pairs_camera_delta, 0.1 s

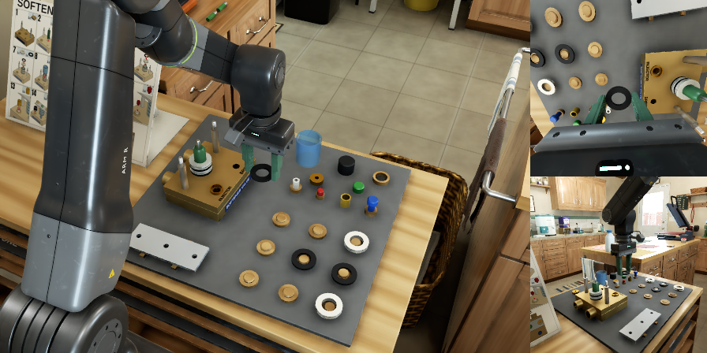R -5 -14 1034, 1 71 70, -90 -31 32, 46. Base. Camera 1677, -1 -71 -71

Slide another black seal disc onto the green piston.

position x=-42 y=-30 z=+5 rotation rx=+0.1 ry=-0.2 rz=+0.2 grip=-6
